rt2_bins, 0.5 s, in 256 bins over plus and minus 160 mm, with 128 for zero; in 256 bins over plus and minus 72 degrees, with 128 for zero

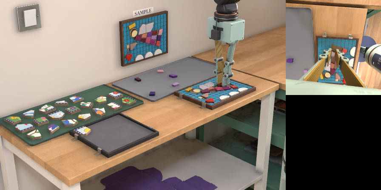R 540 -111 39, 0 0 -100, -100 5 0, 19. Camera -598 1236 723, 71 -58 -39, -64 -76 -2

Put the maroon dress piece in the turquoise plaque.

0 128 128 128 128 128 128 206
